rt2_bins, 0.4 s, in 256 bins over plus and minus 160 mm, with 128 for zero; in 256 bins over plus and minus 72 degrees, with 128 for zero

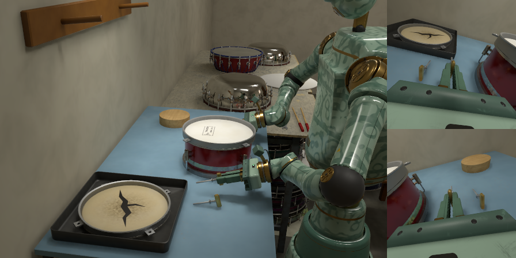R 436 -213 57, 96 -1 -29, -1 -100 0, 7. L 435 223 58, 96 0 -28, 0 -100 1, 7. Base. Camera 394 1237 649, 12 -91 -39, -99 -14 2

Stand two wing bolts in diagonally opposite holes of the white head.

0 128 128 135 128 128 128 255 128 128 135 128 128 128 255 128 128 128
